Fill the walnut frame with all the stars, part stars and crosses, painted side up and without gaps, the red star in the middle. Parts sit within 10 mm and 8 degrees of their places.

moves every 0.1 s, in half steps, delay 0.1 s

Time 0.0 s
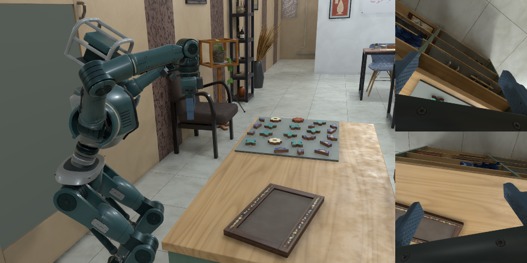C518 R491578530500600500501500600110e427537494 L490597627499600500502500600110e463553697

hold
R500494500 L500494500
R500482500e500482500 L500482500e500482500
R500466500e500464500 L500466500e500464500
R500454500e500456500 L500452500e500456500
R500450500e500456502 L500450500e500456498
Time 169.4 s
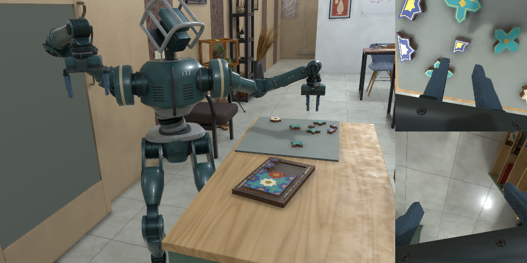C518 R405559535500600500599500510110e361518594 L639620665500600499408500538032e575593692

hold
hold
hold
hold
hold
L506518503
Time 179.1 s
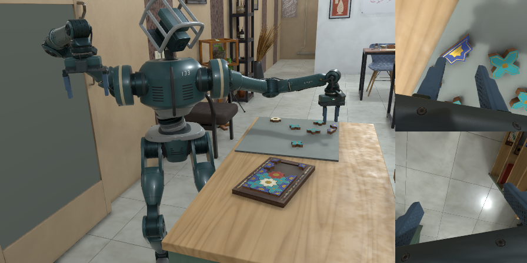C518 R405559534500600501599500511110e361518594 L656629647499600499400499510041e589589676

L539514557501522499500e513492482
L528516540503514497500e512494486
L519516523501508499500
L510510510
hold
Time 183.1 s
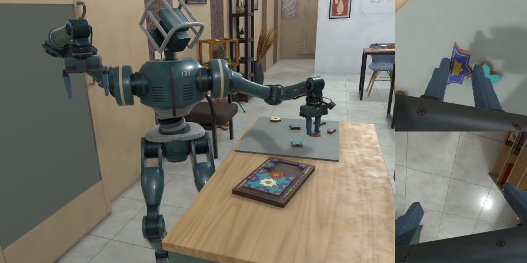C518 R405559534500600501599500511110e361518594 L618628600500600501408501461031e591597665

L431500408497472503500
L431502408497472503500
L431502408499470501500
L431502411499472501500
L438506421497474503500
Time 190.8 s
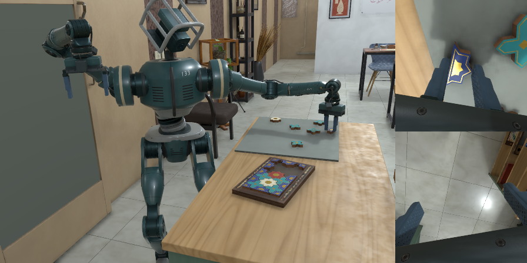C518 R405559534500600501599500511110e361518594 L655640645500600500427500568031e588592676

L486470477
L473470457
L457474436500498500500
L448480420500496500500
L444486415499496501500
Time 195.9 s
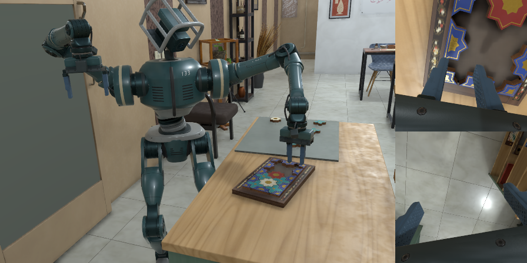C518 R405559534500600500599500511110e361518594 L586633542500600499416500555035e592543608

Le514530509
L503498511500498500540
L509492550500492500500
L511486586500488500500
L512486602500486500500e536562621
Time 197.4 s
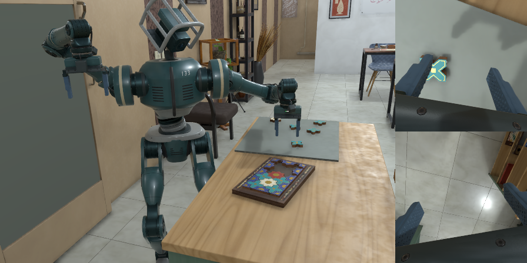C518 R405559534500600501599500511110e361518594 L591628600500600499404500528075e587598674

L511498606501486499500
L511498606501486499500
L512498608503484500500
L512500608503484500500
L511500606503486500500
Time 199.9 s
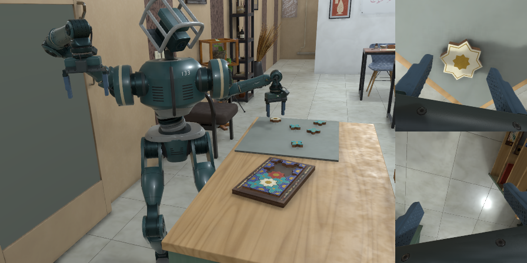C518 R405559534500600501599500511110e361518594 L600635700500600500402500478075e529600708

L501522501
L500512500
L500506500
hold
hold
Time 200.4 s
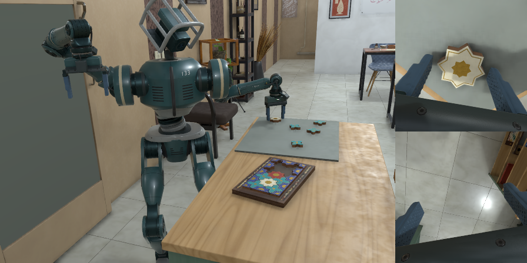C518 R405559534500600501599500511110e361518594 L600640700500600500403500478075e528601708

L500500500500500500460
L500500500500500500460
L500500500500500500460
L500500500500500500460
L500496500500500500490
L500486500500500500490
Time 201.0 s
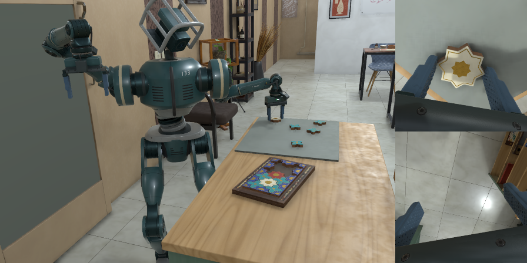C518 R405559534500600501599500511110e361518594 L600640700500600500403500478063e528601708

L500474494500500500490e504498501
L498470472
L495472443
L493476418
L491482401e528518489
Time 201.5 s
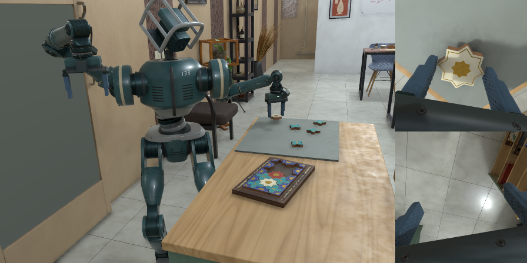C518 R405559534500600501599500511110e361518594 L600634694500600500403500478063e530601708

L489486394499502499500e537524484
L489488391e544520482
L489492391e553512483
L489492394499500501500e560500484
L488494392e567494483
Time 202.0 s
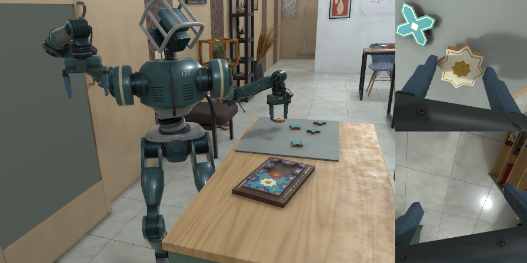C518 R405559534500600501599500511110e361518594 L597630665501600501402501479063e541605704

L487494391e574494476
L487494391497502500500e580496468
L485494392e584496455
L484496391e586498445
L484496394
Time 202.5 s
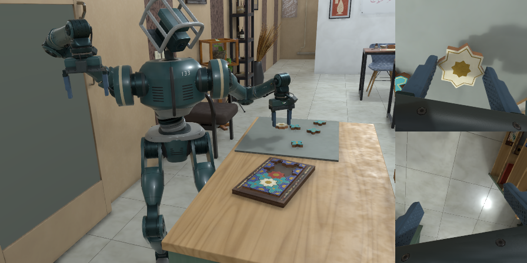C518 R405559534500600501599500511110e361518594 L593628635500600501402500480063e562604696

L482496392
L482498392
L481498391499502501500
L481498391
L479498392
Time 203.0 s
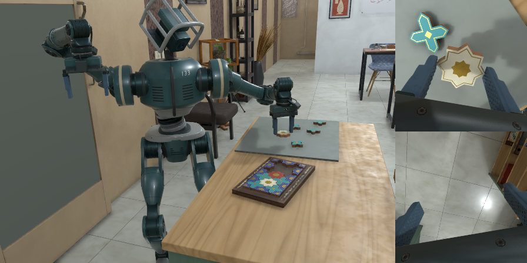C518 R405559534500600500599500511110e361518594 L588628606500600501402500480063e585599675

L479500392496500501500
L479502392
L477502392
L475502391499502501500
L475504391e509362383
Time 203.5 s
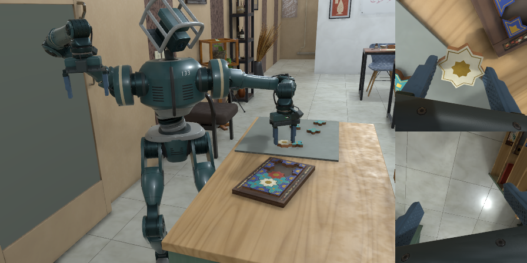C518 R405559534500600500599500511110e361518594 L583628577500600501402501480063e601578648

L475506396
L474510403497502503500
L478512413
L482514429e468460420
L485516450e473474443
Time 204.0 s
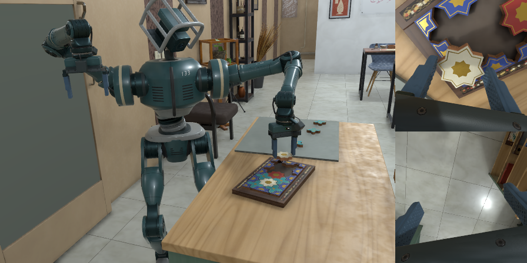C518 R405559534500600500599500511110e361518594 L577630550500600501402501481063e598550617

L491516467497502500500e480484461
L496510484e489492480
L500502494
hold
hold
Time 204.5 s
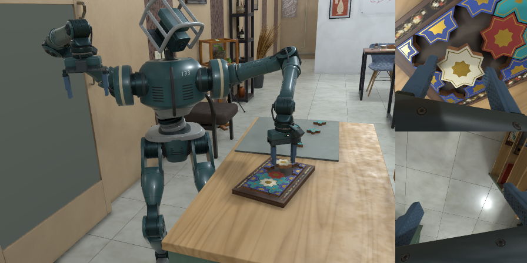C518 R405559534500600500599500511110e361518594 L575633542500600500402500482063e593545607

L500504500
L500510500
L500516500
L500520500e495498489
L500520500e493494490
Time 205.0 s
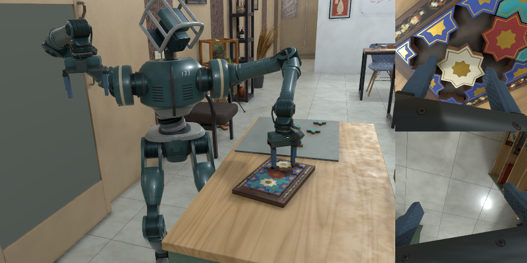C518 R405559534500600501599500511110e361518594 L575636542500600500402500482063e593546607

L500516500e493494490
L500510500
L499504499500500500510
L500502500501500501505
hold
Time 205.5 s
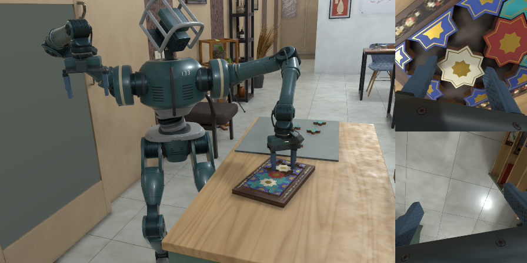C518 R405559534500600501599500511110e361518594 L574639542500600500402500482068e591545604

hold
hold
L500488500
L501476504
L509468521499498499500
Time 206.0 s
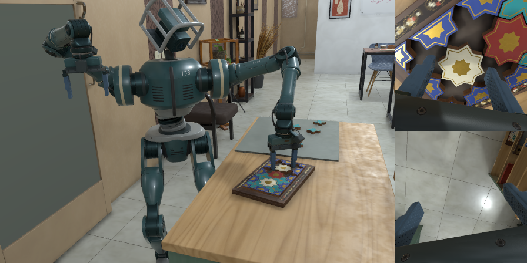C518 R405559534500600501599500511110e361518594 L575637542500600500402500482068e591545604

L522464543499494499506
L536466566500488500500
L542474581500484500500
L534484573500484500500
L527490557501488499500e523560578
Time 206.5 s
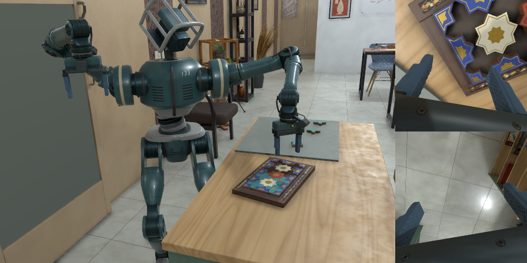C518 R405559534500600501599500511110e361518594 L582629558500600499404499472074e598547624

L525494549501490499500e517586567
L523494547503490500500e510632568
L526494553501488499500e493664562
L529496559501486499500
L533500569503486500500e472594555
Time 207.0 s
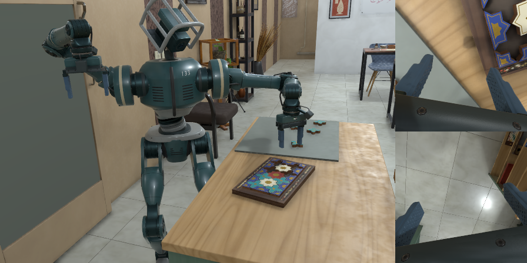C518 R405559534500600501599500511110e361518594 L588627572499600499407499463074e602578644

L537500578503484500500e472558566
L544500589501482499500e470534579
L545502593501480499500e469514583
L544506589503480497500e467506579
L537512576503482497500e468512562
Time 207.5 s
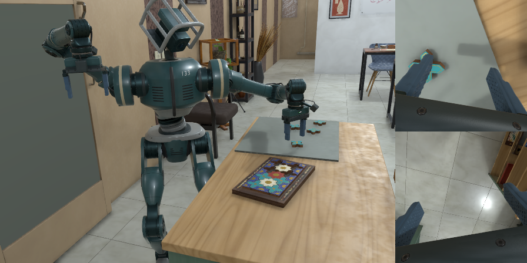C518 R405559534500600501599500511110e361518594 L598628594499600499414499448074e593595663

L530516560503486500500
L520518541503490500500
L512520524501494499500
L505514511
hold
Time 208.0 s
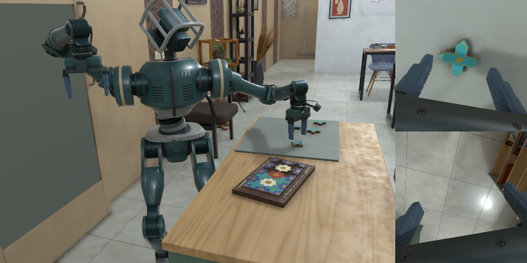C518 R405559534500600501599500511110e361518594 L604632606500600500420500440074e586599675

hold
L500512503
L500522503500498500500
L500528503
L500528500
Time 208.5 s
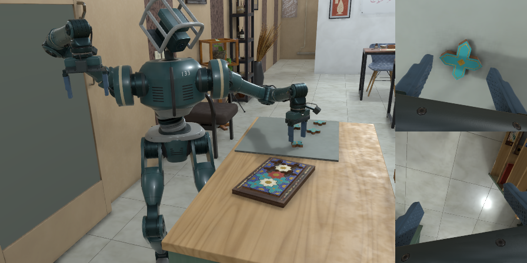C518 R405559534500600501599500511110e361518594 L604635607500600500420500440074e585599676

L500520500
L500512500
hold
hold
L500500500500500500460
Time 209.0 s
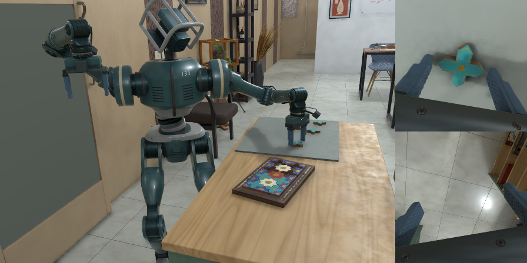C518 R405559534500600501599500511110e361518594 L604640607500600500421500439074e584600677

L500500500500500500460
L500500500500500500460
L500500500500500500460
L500498500500500500490
L500486500500500500490
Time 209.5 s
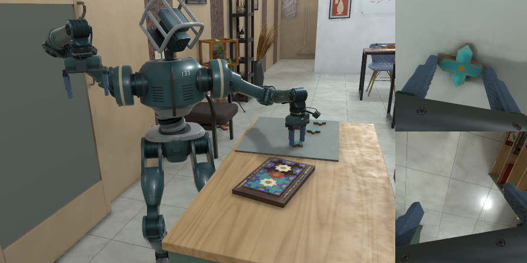C518 R405559534500600501599500511110e361518594 L604640607500600500421500439063e584600677

L499472496500500500490
L488464479500498500500
L474462458500496500500
L460466436500492500500
L451472417499486501500
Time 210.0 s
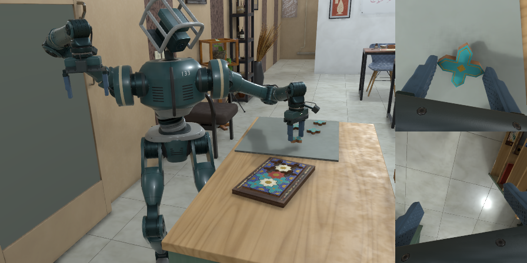C518 R405559534500600501599500511110e361518594 L601632602500600500421500438063e587598672

L445480408499484501500
L444488407499484501500
L442492406499484501500
L442496408499484501500
L444500413497484503500
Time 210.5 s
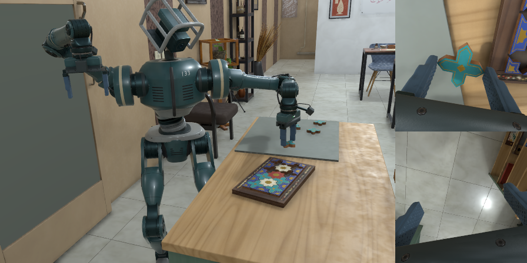C518 R405559534500600500599500511110e361518594 L585627575501600501432501426063e600581650

L448506417497486503500e498376397
L455514427499486501500
L462520440499488501500
L474522458497492503500
L486522477
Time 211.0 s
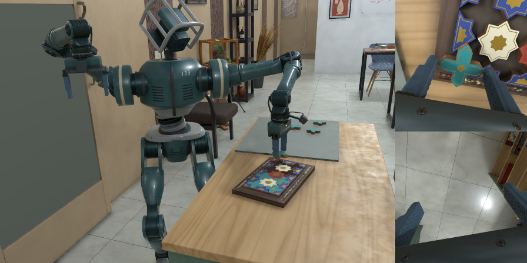C518 R405559534500600501599500511110e361517594 L573630556501600501443501418063e600552623

L495514489
hold
L500500500
hold
hold
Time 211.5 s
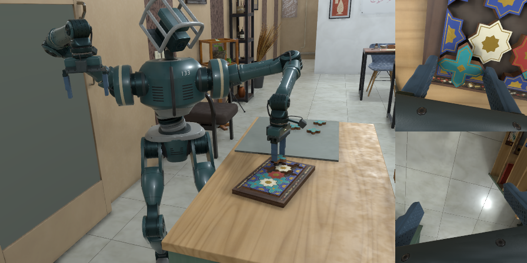C518 R405559534500600501599500511110e361517594 L572633554500600500443500418063e598551619

L500504500
L501506499
L501510499
L500512500
L500512500
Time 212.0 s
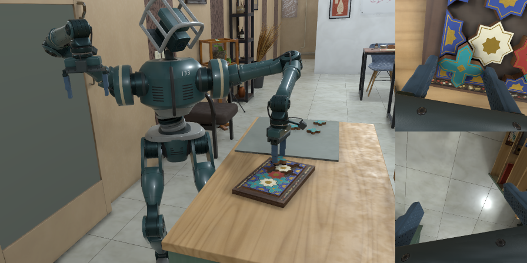C518 R405559534500600501599500511110e361517594 L573634554500600500443500418063e598551619

L500512500
L500512500
L500510500
L500506500
L500504500500500500510
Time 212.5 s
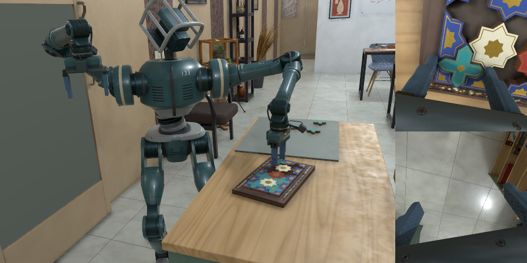C518 R405559534500600501599500511110e361517594 L573637554500600500443500418063e598551617

L500502500500500500505e497492497
hold
hold
L499498501
L500488500
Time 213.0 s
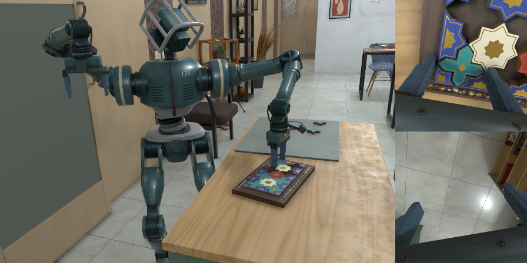C518 R405559534500600501599500511110e361518594 L573638554500600500443500418068e598550617

L503478503
L517470523
L533468546500498500506
L547474563500494500500
L554482576501494499500
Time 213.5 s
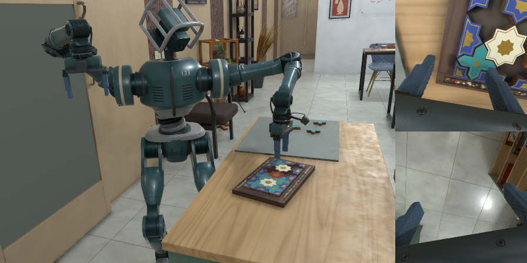C518 R405559534500600501599500511110e361518594 L577631561500600500444499417073e600553626

L556488582501494499500e499650612
L559490587501492499500e478644601
L565492593501492499500e464612590
L565494593501492499500e462570584
L566496595503492497500e462546576
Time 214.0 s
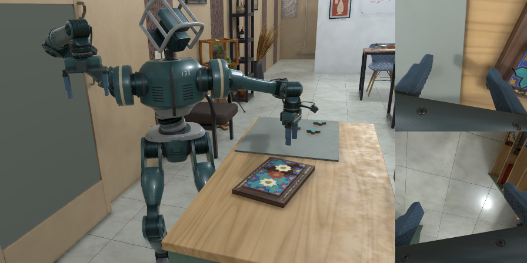C518 R405559534500600501599500511110e361518594 L593628584499600499449498414074e598588655

L566496595503492497500e461536569
L562498593503492500500e462518567
L563498592503492500500e466502563
L565498593503492497500e465504556
L565500593503494497500
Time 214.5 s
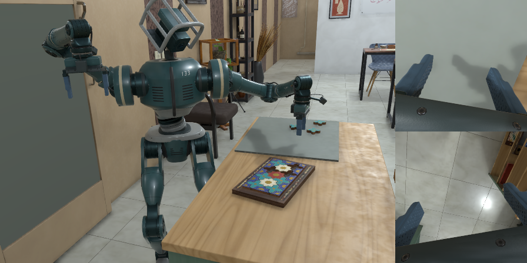C518 R405559534500600501599500511110e361518594 L608627607499600499455499411074e587596674

L563502592501494499500
L563506592501492499500
L562508587501492499500
L559508585501492499500
L552512575501494499500e487504512
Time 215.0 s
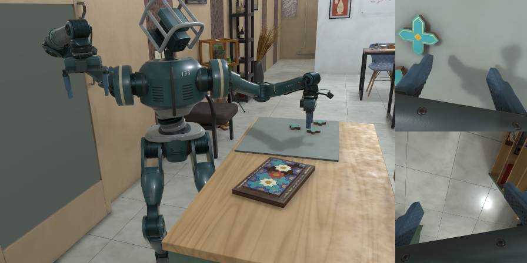C518 R405559534500600501599500511110e361518594 L626628633499600499461499408074e579598685

L543516562501494499500
L530518543
L519518526
L510512513
hold
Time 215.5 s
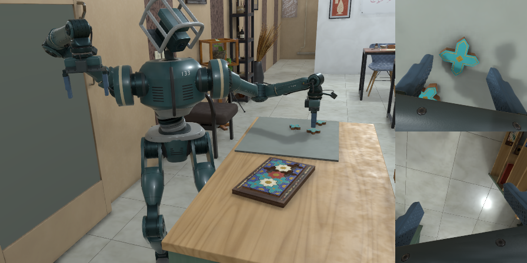C518 R405559534500600501599500511110e361518594 L635633646500600500465500406074e576598687

hold
hold
L499510499500498500500
L499520499
L500526500
L500528500
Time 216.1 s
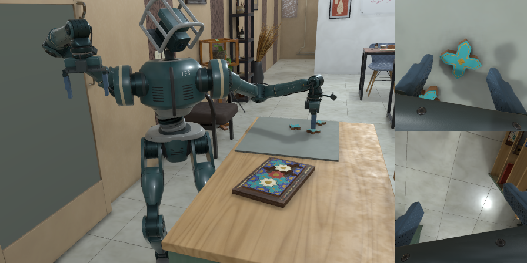C518 R405559534500600501599500511110e361518594 L635635646500600500465500406074e576599688

L500520500
L500512500
hold
hold
L500500500500500500460
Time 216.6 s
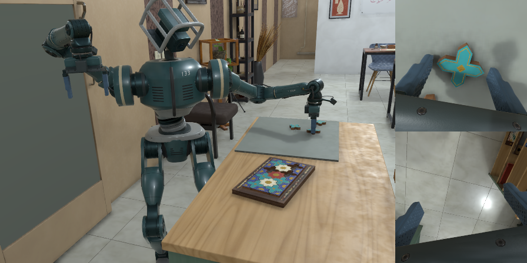C518 R405559534500600501599500511110e361518594 L635640646500600500465500406074e575600688

L500500500500500500460
L500500500500500500460
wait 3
L500500500500500500460
L500500500500500500460
L500498500500500500490
L500486500500500500490
